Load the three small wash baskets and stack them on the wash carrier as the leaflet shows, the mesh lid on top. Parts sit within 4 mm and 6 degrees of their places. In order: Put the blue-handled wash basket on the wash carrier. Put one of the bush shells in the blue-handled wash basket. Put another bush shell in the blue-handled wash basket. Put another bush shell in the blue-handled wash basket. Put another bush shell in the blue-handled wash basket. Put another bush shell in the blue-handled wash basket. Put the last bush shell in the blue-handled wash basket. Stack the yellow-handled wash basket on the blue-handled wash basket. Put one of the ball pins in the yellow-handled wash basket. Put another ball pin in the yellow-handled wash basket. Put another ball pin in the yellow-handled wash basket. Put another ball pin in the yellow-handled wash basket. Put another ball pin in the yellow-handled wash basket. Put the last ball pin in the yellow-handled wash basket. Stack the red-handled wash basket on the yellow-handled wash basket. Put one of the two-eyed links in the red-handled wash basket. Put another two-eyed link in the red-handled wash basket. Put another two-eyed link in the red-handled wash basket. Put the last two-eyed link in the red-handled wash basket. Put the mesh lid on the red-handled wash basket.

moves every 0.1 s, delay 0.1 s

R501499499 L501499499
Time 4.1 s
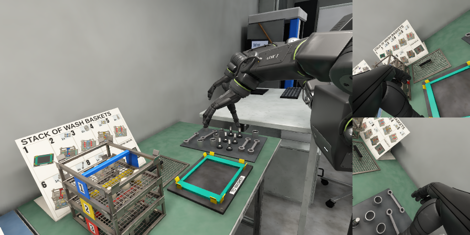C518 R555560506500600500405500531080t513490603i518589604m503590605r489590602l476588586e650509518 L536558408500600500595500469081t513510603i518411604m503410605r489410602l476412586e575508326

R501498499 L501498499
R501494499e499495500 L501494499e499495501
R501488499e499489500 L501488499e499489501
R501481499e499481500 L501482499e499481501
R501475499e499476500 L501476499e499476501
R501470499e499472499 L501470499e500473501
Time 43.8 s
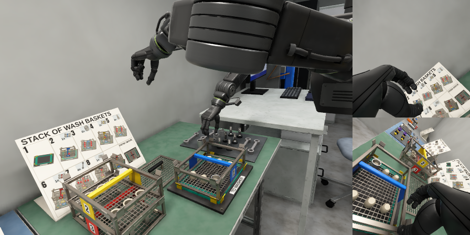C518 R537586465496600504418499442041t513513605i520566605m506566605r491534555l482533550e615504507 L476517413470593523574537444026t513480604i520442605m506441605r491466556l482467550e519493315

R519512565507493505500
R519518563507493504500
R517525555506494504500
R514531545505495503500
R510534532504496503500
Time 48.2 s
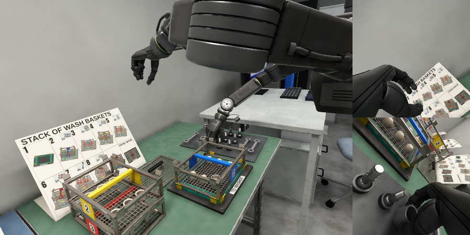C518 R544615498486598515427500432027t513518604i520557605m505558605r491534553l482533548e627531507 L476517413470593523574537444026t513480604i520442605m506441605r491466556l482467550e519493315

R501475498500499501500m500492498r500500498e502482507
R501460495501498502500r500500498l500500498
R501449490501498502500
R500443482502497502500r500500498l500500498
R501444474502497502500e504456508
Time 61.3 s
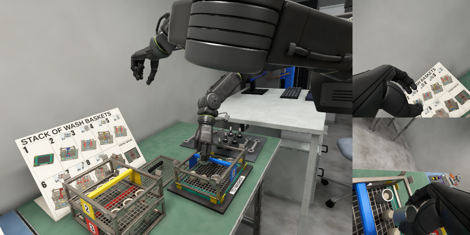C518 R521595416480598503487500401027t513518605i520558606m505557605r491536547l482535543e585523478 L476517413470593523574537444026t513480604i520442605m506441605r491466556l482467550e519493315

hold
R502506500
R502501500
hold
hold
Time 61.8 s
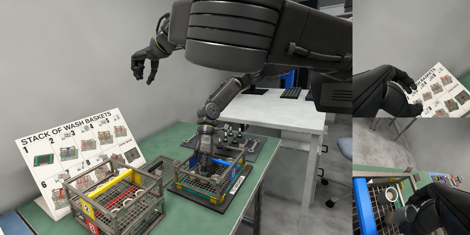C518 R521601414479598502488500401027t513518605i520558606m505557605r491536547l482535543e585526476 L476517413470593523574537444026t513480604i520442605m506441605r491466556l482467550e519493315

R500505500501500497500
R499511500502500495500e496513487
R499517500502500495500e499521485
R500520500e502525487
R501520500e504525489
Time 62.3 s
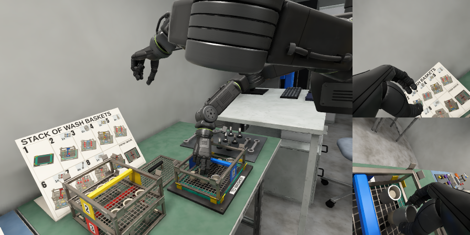C518 R520605414484599504488502401027t513518605i520558606m505557605r491536547l482535543e584529473 L476517413470593523574537444026t513480604i520442605m506441605r491466556l482467550e519493315

R502517501e504521491
R502511501
hold
hold
hold
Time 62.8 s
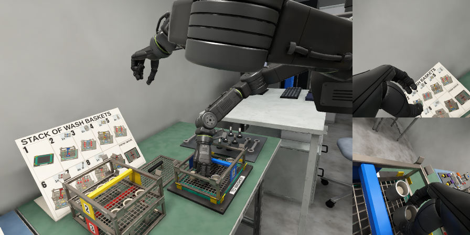C518 R520611414484599504488502401027t513518605i520558606m505557605r491536547l482535543e586536471 L476517413470593523574537444026t513480604i520442605m506441605r491466556l482467550e519493315

Rt501511497i499492498m500495498
Rt500504499i500497499m500498499
Rt500499500i500501500m500501500
Rt500499500i500502500m500501500
Rt500498500i500502500m500502500
Rt500498500i500502500m500502500
Rt500495500i499507500m500507500r500500501l500500501
Rt500496500m500507500r500499504l500500502
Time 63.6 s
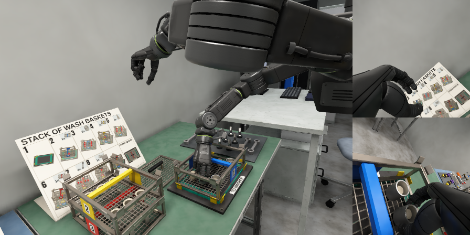C518 R520611415484599504488502401034t513515604i521562606m505561605r491536547l482535543e586536471 L476517413470593523574537444026t513480604i520442605m506441605r491466556l482467550e519493315

Rt500498500m500505500r500499503l500499503
Ri500501500r500499505l501498505
R502497500r500499504l500499503
R502487500r500499504e500497504
R502475500r500500502l500500501e501493509
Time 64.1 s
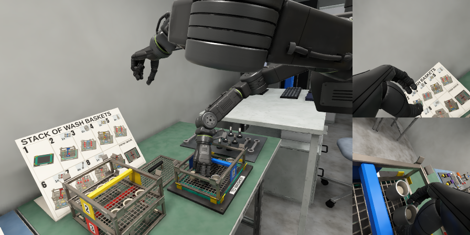C518 R520610414484599504488502401041t513512604i520566606m505566605r491534553l482533548e586536471 L476517413470593523574537444026t513480604i520442605m506441605r491466556l482467550e519493315

R502461501r500500502e501485514
R502453503500501500500l501500501
R505453509500502500500l501500501
R508458517500504500500
R512466531500506500500
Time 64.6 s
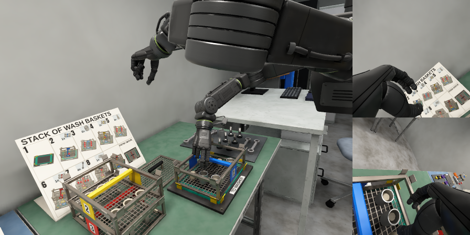C518 R521593417484599505485503401041t513512604i520566606m505566605r491534556l482533549e587527479 L476517413470593523574537444026t513480604i520442605m506441605r491466556l482467550e519493315

R516473544500507500500l500499501e524480537
R520481555499508500500e532485540
R523489562499509500500e538489540
R524496565499511500500e542495537
R524501567500512500500e543497533
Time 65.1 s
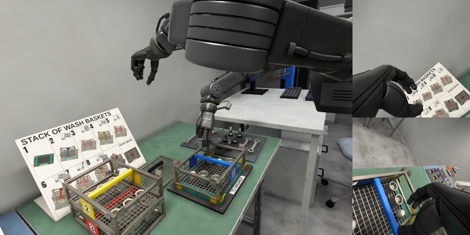C518 R527585436483598506475502403041t513512604i520566606m505566605r491534556l482532550e597522493 L476517413470593523574537444026t513480604i520442605m506441605r491466556l482467550e519493315

R524505567500512500500e544499529
R525508567500512500500
R525510566500513500500
R526511565500513501500
R527512564500513501500e543502515
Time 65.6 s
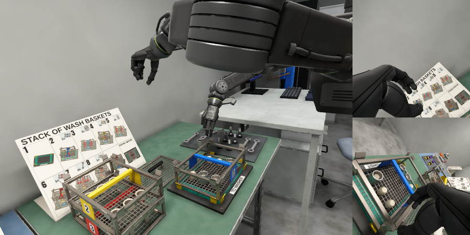C518 R537588467484598509456501410041t513512604i520566606m505566605r491534556l482532550e619522507 L476517413470593523574537444026t513480604i520442605m506441605r491466556l482467550e519494315

R528513564500513501500
R529514564501513501500
R529514563501512501500
R529514563501512501500
R529514562500512500500e528506502
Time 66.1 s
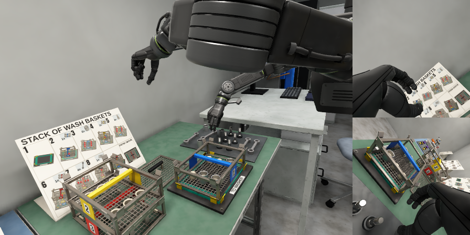C518 R547593491484598511442500418041t513512604i520566606m505566605r491534556l482532550e633523511 L476517413470593523574537444026t513480604i520442605m506441605r491466556l482467550e519493315

R530515562500511500500e524505501
R529516561501510501500e519505500
R528516559501509501500
R525516555501508501500
R520515544501507501500
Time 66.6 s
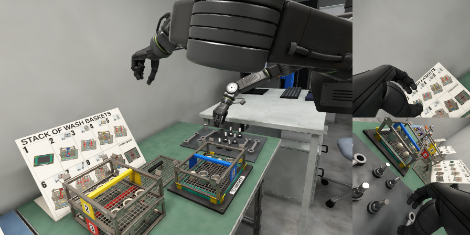C518 R559601520485598514430499429041t513512604i520566606m505566605r491534556l482532550e644527512 L476517413470593523574537444026t513480604i520442605m506441605r491466556l482467550e519493315

R515513532
R509509518501503500500
hold
hold
hold
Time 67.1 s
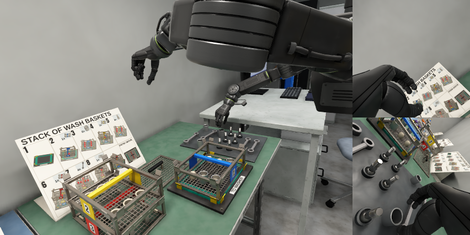C518 R563604529486598515427500432041t513512604i520566606m505566605r491534556l482532550e644529511 L476517413470593523574537444026t513480604i520442605m506441605r491466556l482467550e519493315

hold
hold
R500506499t500498500i500502500m500502500
R499514499
R499521498t500498500
R500524498
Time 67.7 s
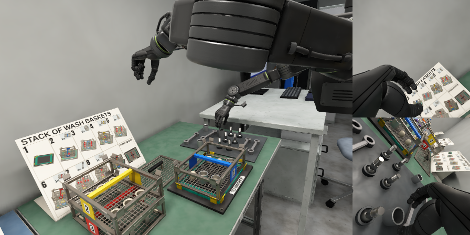C518 R562608528486598515427500432044t513511604i520568606m505568605r491534556l482532550e643531510 L477517413470593523574537444026t513480604i520442605m506441605r491466556l482467550e519493315

R501523498
R501520499
R501512499
R501506499
hold
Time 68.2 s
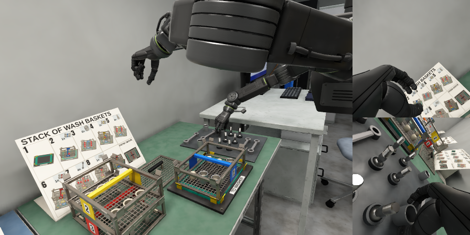C518 R562615528486598515427500432045t513511604i520568606m505568605r491534556l482532550e640536508 L476517413470593523574537444026t513480604i520442605m506441605r491466556l482467550e519493315

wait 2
Rt500505500i500495500m500495500
hold
Rt500505500i500494500m500495500
Rt500504500i500493500m500495500
Rt500504500i500494500m500495500
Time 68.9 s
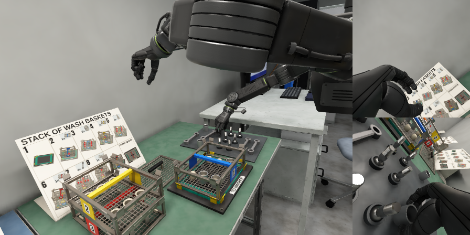C518 R562616528486598515427500432035t513515604i520562606m505563605r491534556l482532550e640536508 L476517413470593523574537444026t513480604i520442605m506441605r491466556l482467550e519493315

Rt500504500i500493500m500495500
Rt500499500i500498499m500495500
Rm500495500
Rt500505499i499495499m500499499
Rt501513498i499493499m500498499r500500498l500501498
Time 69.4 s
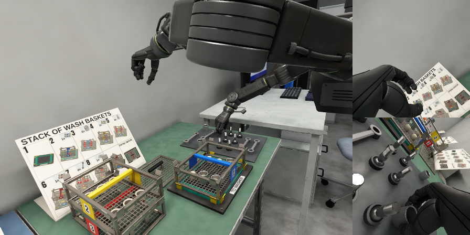C518 R562616528486598515427500432030t512515605i520558605m505557606r491534556l482532550e640536508 L476517413470593523574537444026t513480604i520442605m506441605r491466556l482467550e519493315

Rt501512498m500499499l501500498
Rt501512498m500497499r500500497
R501492499t501512498i499492498l501501498
R500481498m500496498r500500498l501500498e505486506
R499465494t502512498r500500498
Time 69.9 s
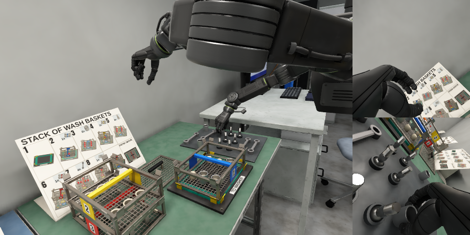C518 R562615528486598515427500432027t512517604i520557606m505557605r491534553l482533547e641535508 L476517413470593523574537444026t513480604i520442605m506441605r491466556l482467550e519493315

R498451487r500500498l500500498
R496444477500501500500t502514497i499491498m500496499r500500498
R493444465t502516497m500495499r500500498l500500498
R489451454499502500500t502516496i498490497r500500498l500500498e510470507
R486459444i498490497r500501498l500501498
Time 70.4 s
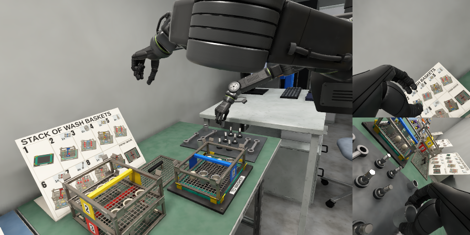C518 R560595520486598516426500433027t512518605i521557606m505557605r492533550l482533545e648522513 L477517413470593523574537444026t513480604i520442605m506441605r491466556l482467550e519493315

R485468437499502500500m500494498r500501498
R484476432
R483483430499502500500
R482489429
R482494429499502500500e469498499
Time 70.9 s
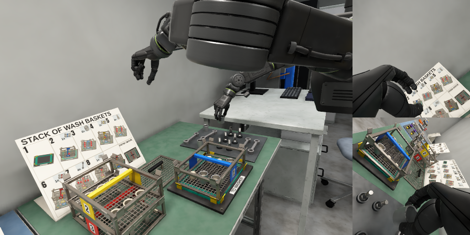C518 R555584497486598516424500435027t512518604i520557606m505557605r492534548l482534543e646516514 L476517413470593523574537444026t513480604i520442605m506441605r491466556l482467550e519493315

R482498429
R482501429499502500500
R482505429
R483511431500502501500
R484517434500502501500
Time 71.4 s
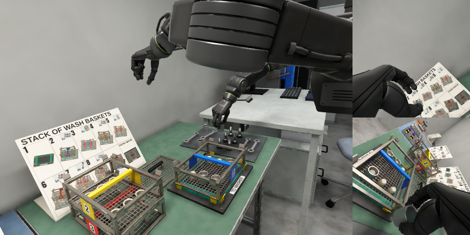C518 R546584464488598516423501437027t512518604i520557606m505557605r492534548l482534543e628521510 L476517413470593523574537444026t513480604i520442605m506441605r491466556l482467550e519493315

R486525442
R488531453
R492535467500501501500
R497535480
R500528491e495517490
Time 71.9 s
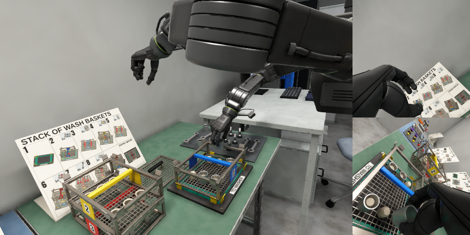C518 R541595443487598517421500438027t512518604i520557606m505557605r492534548l482534543e616535501 L476517413470593523574537444026t513480604i520442605m506441605r491466556l482467550e519493315

hold
hold
R501501500
hold
hold
R501501499498500497500
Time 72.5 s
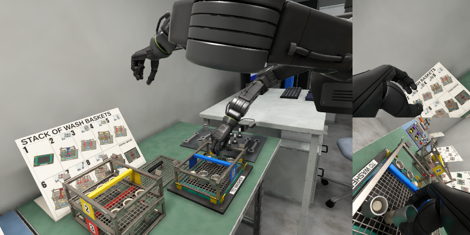C518 R541601442487598517421500438027t512518604i520557606m505557605r492534548l482534543e615537500 L476517413470593523574537444026t513480604i520442605m506441605r491466556l482467550e519493315

R500503499497500495500
R500507499497500494500
R500512499498500495500
R501516499
R501518499499500499500
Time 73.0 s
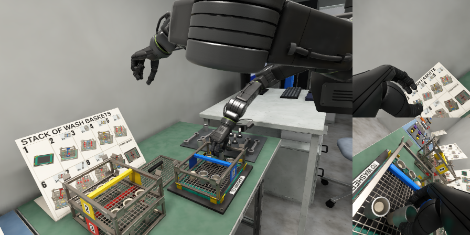C518 R541604441493599514421503438027t512518604i520557606m505557605r492534548l482534543e613536499 L476517413470593523574537444026t513480604i520442605m506441605r491466556l482467550e519493315

R502517500
R502514500
R502509500
hold
hold
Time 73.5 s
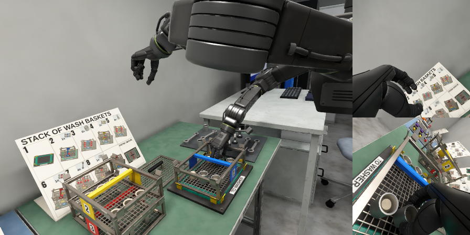C518 R541610441494599513421503438026t512518604i520557606m505557605r492534548l482534543e613540497 L476517413470593523574537444026t513480604i520442605m506441605r491466556l482467550e519493315

hold
Rt501508499i499495499m500498500
Rt501500500i500500501m500499500
Rt500499500i500501500m500501500
Rt500499500i500502500m500502500
Rt500498500i500502499m500503500
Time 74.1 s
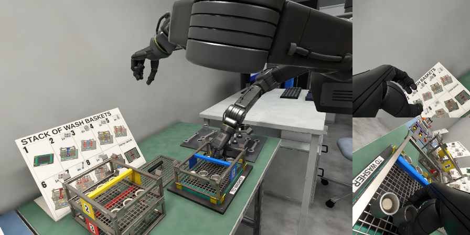C518 R541611441494599513421503438030t512516604i520558606m505558605r492534548l482534543e613540497 L476517413470593523574537444026t513480604i520442605m506441605r491466556l482467550e519493315

Rt500498500i500503500m500503500
Rt500495500i500507500m500507500r500500502l500499503
Rt500497500r500501504
Rt500499500r500499505l500499505
Rm501502500r500500502
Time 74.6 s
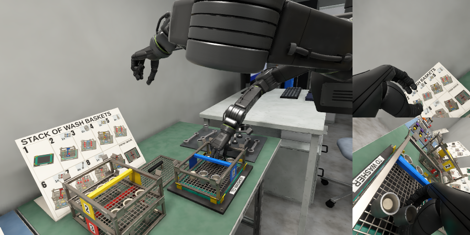C518 R541611441494599513421503438041t512512605i520565606m505565605r492534551l482533546e613540497 L476517413470593523574537444026t513480604i520442605m506441605r491466556l482467550e519493315

R501493501r500500502l500500503
R501482502r500500502
R501467506
R501455511499499500500r500500502l501500501
R499451519e503463518
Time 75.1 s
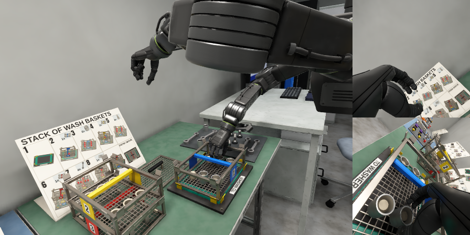C518 R540604442494599513421503438041t512512605i520566606m506566605r492534554l482533549e614535500 L476517413470593523574537444026t513480604i520442605m506441605r491466556l482467550e519493315

R498454528499498500500
R496462539500498500500
R494471550500498500500
R491481558500498500500
R489491564500497501500
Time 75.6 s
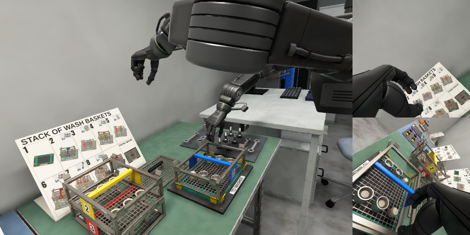C518 R538588456493599512423503436041t512512605i520566606m506566605r492534555l482533550e618521507 L476517413470593523574537444026t513480604i520442605m506441605r491466556l482467550e519494315

R487500566501497502500
R486506567502498503500
R486512565502498504500
R487519563502498504500
R488525555502498504500
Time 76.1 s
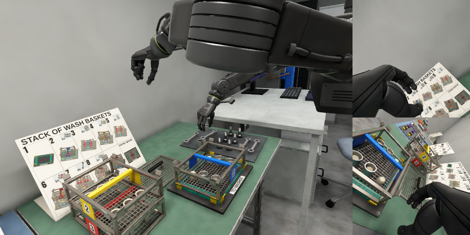C518 R531589484490599513425501433041t512512605i520566606m506566605r492534555l482533550e621523508 L476517413470593523574537444026t513480604i520442605m506441605r491466556l482467550e519494315

R491531543
R494533529502499502500
R498533516502499502500
R500526507
hold
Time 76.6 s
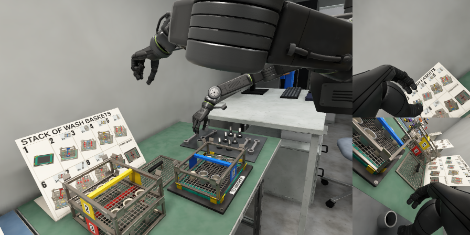C518 R527602499486598514427499432041t512512605i520566606m506566605r492534555l482533550e618533503 L476517413470593523574537444026t513480604i520442605m506441605r491466556l482467550e519494315

hold
R501501499
hold
hold
R501507498t500498500i500502500m500502500e495501497
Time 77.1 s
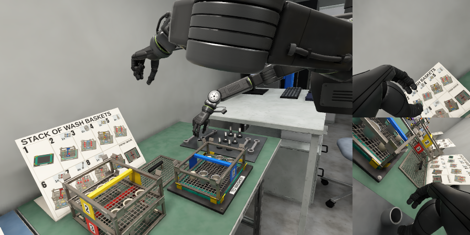C518 R527604499485598515427499432041t512512605i520566606m506566605r492534555l482533550e618534503 L476517413470593523574537444026t513480604i520442605m506441605r491466556l482467550e519494315

R501514497501500500500
R501521497
R501523497
R501523498
R502519499
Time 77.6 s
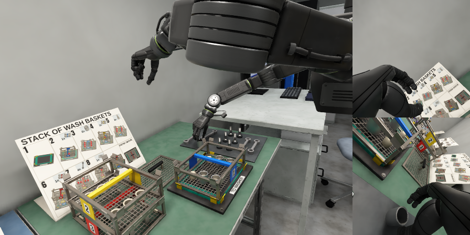C518 R527611498486598515427500432045t512511604i520568606m506568605r492534555l482533550e615537500 L476517413470593523574537444026t513480604i520442605m506441605r491466556l482467550e519493315

R502513499
hold
hold
hold
hold
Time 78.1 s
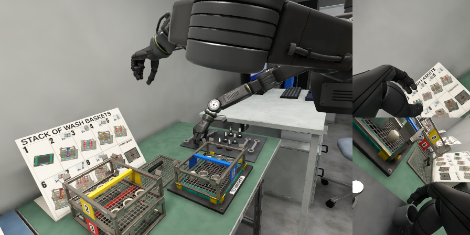C518 R527616498486598516427500432045t512511604i520568606m506568605r492534555l482533550e615540498 L476517413470593523574537444026t513480604i520442605m506441605r491466556l482467550e519493315

Rt500505500i500495500m500495500
hold
Rt500505500i500494500m500495500
Rt500505500i500493500m500495500
Ri500493500m500495500
Rt500504500i500493500m500495500
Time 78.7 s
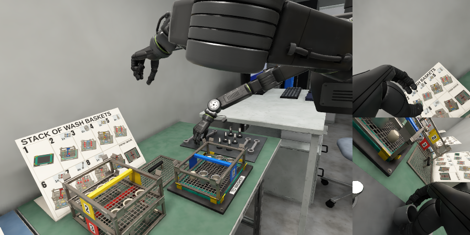C518 R527616498486598516427500432031t512517605i520560606m506562605r492534555l482533550e615540498 L476517413470593523574537444026t513480604i520442605m506441605r491466556l482467550e519493315

Rt500499500i500498499m500495500
Rm500497500
Rt501507499i499495499m500498499
Rt502515497i499492498m500497498r500500498l500500498
hold
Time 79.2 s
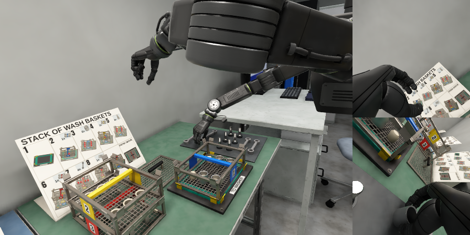C518 R527616498486598516427500432028t512517605i520556605m506558605r492534555l482533550e615540498 L476517413470593523574537444026t513480604i520442605m506441605r491466556l482467550e519493315

Rm499496499r500500497
R501493498500499500500t501512498l501500498
R500483497500498500500m500495499r500500498
R498471491500496500500i499492498r500500498l500500498
R495462482500494500500t501513497m500495498r500500498l500500498
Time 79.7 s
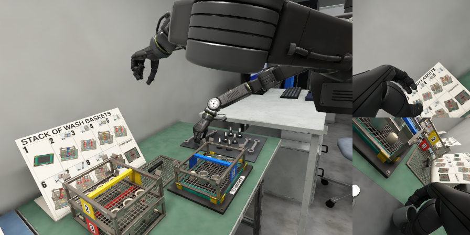C518 R527612497485598515428500430027t512518605i521556605m506558605r492534551l483533547e615537500 L476517413470593523574537444026t513480604i520442605m506441605r491466556l482467550e519493315

R490457471500491500500r500500498e493477507
R486457460500489499500t502515497i498491498m499494498r500500498l500500498e486477503
R482461453499487499500t502516496r500500498e480480497
R481466447499486499500m500494498l500501498e475485492
R481470444499486500500r499501499e472489488
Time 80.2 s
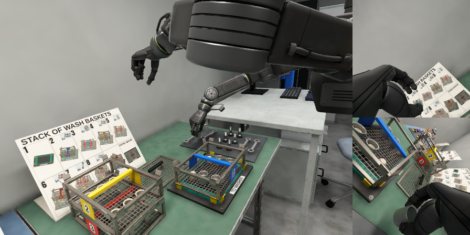C518 R521595481484598513440501420026t512518604i520556606m505558605r492534548l482533544e610528501 L476517413470593523574537444026t513480604i520442605m506441605r491466556l482467550e519494315

R482474441499485500500e473490485
R484478440499485500500
R486480438500484500500
R489483437500484500500i499490497r500501499l500501500
R491486436500485501500
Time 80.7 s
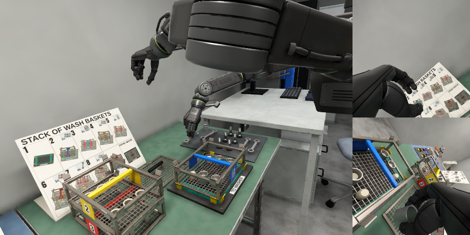C518 R514586456482598509459501409026t512518604i520556606m505558605r491535548l482534543e599525494 L476517413470593523574537444026t513480604i520442605m506441605r491466556l482467550e519493315

R493492436499485501500e473499474
R494498437499486501500
R496506442499487501500
R497515449500489500500
R499524460500491500500
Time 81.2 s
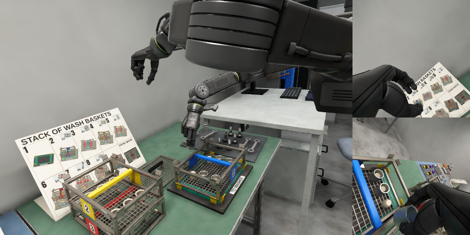C518 R511586430480598504478500403026t512518604i521556605m505558605r491535547l482535543e589527482 L476517413470593523574537444026t513480604i520442605m506441605r491466556l482467550e519493315

R500533470500492500500
R501535480500493501500
R501533488500495501500
R502524495500497501500e500520484
R502514498
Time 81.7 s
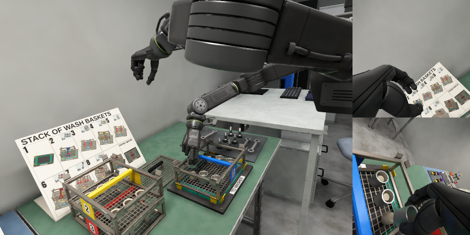C518 R511599422480598503487500401026t512518604i521556605m505558605r491535547l482535543e586534473 L476517413470593523574537444026t513480604i520442605m506441605r491466556l482467550e519493315

hold
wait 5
R502499501
hold
hold
hold
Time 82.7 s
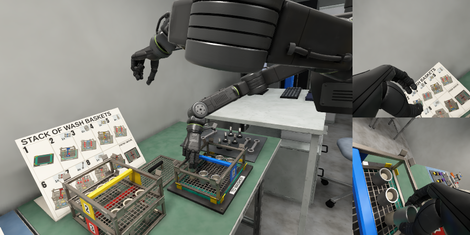C518 R511601422479598503487500401026t512518604i521556605m505558605r491535547l482535543e586537471 L476517413470593523574537444026t513480604i520442605m506441605r491466556l482467550e519493315

R502504501500499498500
R502510501499499495500
R502516500
R502519500500500497500
R502518500
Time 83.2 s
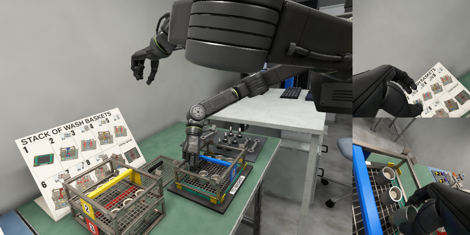C518 R511606422484599502488500401026t512518604i521556605m505558605r491535547l482535543e585539466 L476517413470593523574537444026t513480604i520442605m506441605r491466556l482467550e519493315

R502516500
hold
hold
R502501500
hold
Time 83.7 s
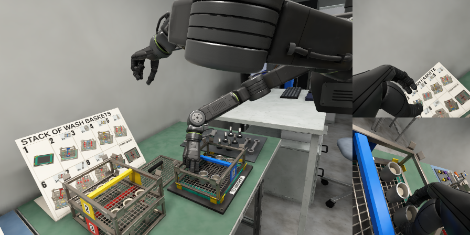C518 R511610422484599502488500401026t512518604i521556605m505558605r491535547l482535543e585541464 L476517413470593523574537444026t513480604i520442605m506441605r491466556l482467550e519493315

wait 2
Rt502508499i499495499m500497499
Rt500501500i500500501m500499500
Rt500499500i500501500m500501500
Rt500499500i500501500m500502500
Rt500498500i500502499m500502500
Rt500497500i500503500m500503500
Rt500494500i500509500m500506500r500500502l500499502
Rt501497500i499508500r500499503l500498503
